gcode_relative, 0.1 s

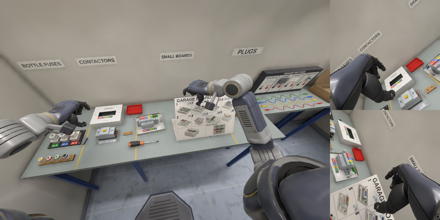R 523 -211 334, 34 -1 -94, 71 66 25, 46, tips 15 5 124, 15 89 125, 6 44 74, -10 41 66, -22 40 59. L 467 284 347, 38 -5 -92, -91 14 -39, 38, tips 15 -11 124, 15 -83 126, 7 -44 74, -10 -40 66, -21 -39 59. Base. Camera 111 -11 725, 66 -10 -74, -15 -99 0

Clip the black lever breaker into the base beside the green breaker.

T1 G91 G1 X0.1 Y0.5 Z0.1 A-0.1 B0.0 C0.0 S46.4
T2 G91 G1 X0.1 Y0.5 Z-0.1 A0.0 B0.0 C0.0 S37.7
M100 (base) -0.1 -6.4 0.1
